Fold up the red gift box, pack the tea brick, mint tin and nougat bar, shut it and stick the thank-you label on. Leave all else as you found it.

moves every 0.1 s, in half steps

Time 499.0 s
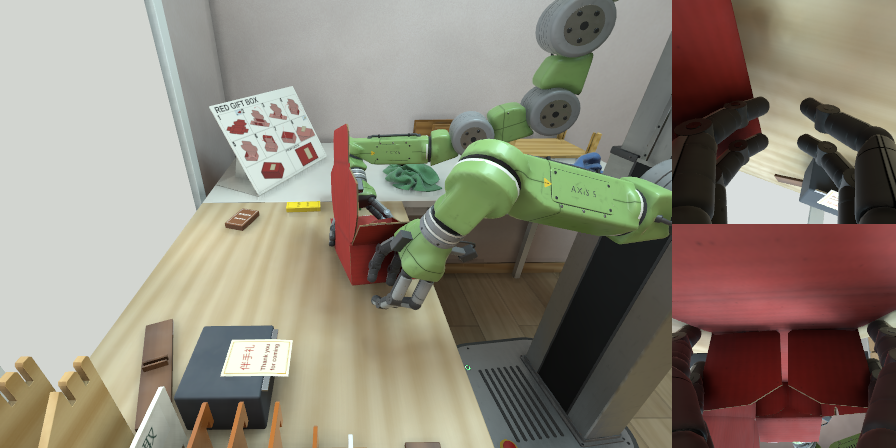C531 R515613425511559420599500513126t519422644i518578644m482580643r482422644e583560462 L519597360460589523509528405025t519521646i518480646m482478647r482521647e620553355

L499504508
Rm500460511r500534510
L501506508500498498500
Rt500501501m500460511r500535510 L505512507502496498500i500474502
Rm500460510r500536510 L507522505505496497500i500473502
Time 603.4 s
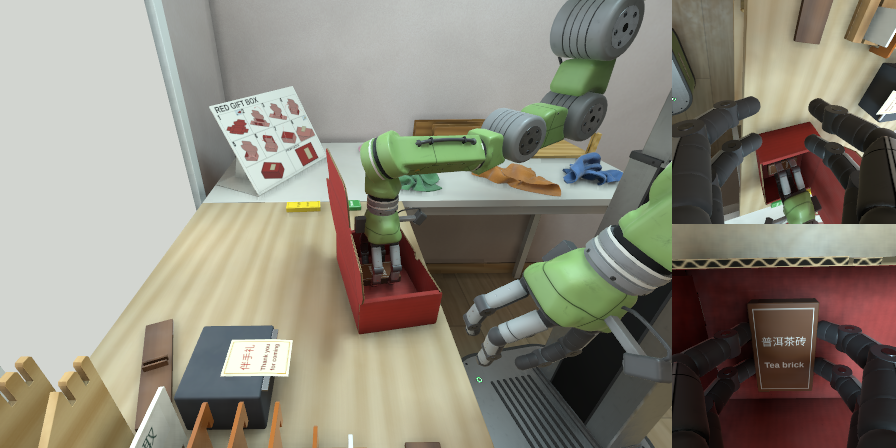C531 R520614395500600500518500402050t518467646i518533646m482533646r482467646e590551428 L548582320462590520408465483040t518528647i518472647m482472647r482528646e628567339

hold
hold
R502498500
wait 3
R502500502t500508499i501488498m501489498r501511498
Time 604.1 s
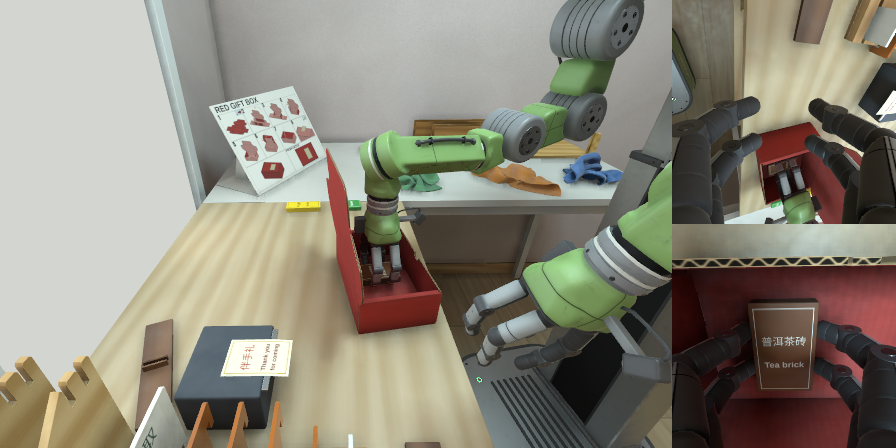C531 R520614395500600500518500402050t518467646i518533646m482533646r482467646e590551428 L547582320462590520408465483040t518528647i518472647m482472647r482528646e628567339

Rt500503499i500495499m500495499r500505499
Rt500499500i500501500m500501500r500499500
Rt500499500i500501500m500501500r500499500
Rt500498500i500502500m500502500r500498500
Rt500498500i500502500m500502500r500498500
Rt500495500i500504500m500504500r500495500
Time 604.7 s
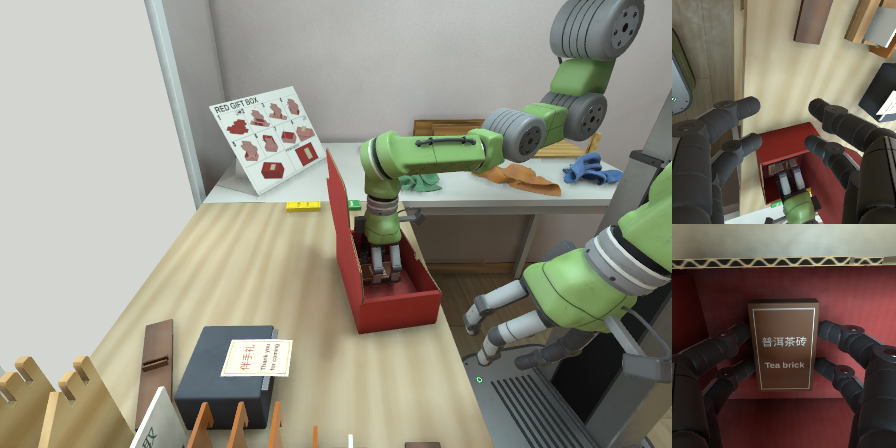C531 R520614395500600500518500402055t518465646i518536646m482536646r482465646e590551428 L547582320462590520408465483040t518528647i518472647m482472647r482528646e628567339

hold
hold
hold
hold
R502494500
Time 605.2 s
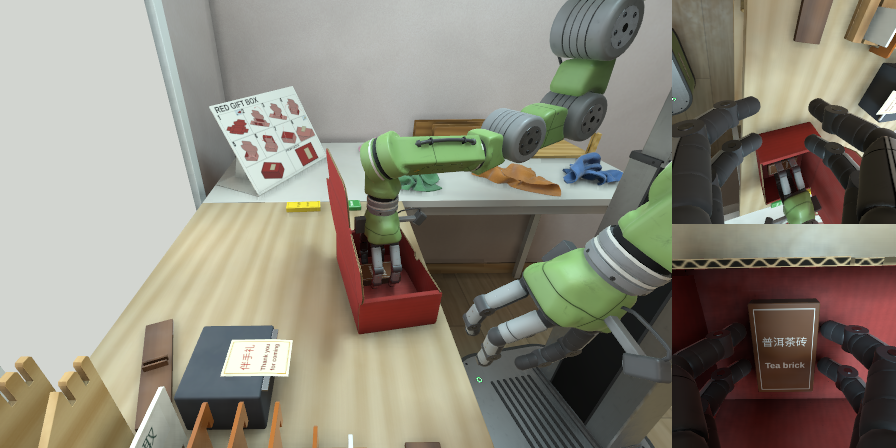C531 R520614395500600500518500402062t518461646i518539646m482539646r482461646e590551428 L547582320462590520408465483040t518528647i518472647m482472647r482528646e628567339

R502488502
R504470503
R506446503
R512422502
